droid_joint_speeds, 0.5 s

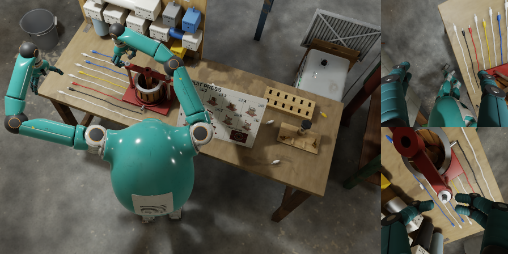R joints 129 14 -77 46 -72 101 117, 500 110 260, 2 -4 -100, -57 82 -5, 36, tips 0 -27 130, 12 26 131, -12 26 131. L joints 106 108 -62 98 -68 114 -30, 361 469 315, 1 0 -100, 64 -77 1, 126, tips 0 75 145, 12 -74 147, -12 -74 147. Torso joints 457. Base. Camera -621 -98 1771, 44 -5 -90, -7 -100 3

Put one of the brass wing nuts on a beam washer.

[0.05, -0.02, 0.01, -0.09, 0.01, 0.05, -0.05, 0.70, 0.000, -0.004, 0.004, 0.000, 0.003, 0.004, 0.000, 0.004, 0.004, 0.00, 0.00, 0.00, 0.00, 0.00, 0.00, 0.00, 0.00, 0.000, 0.000, 0.000, 0.000, 0.000, 0.000, 0.000, 0.000, 0.000, 0.000, 0.000, 0.000, 0.000]
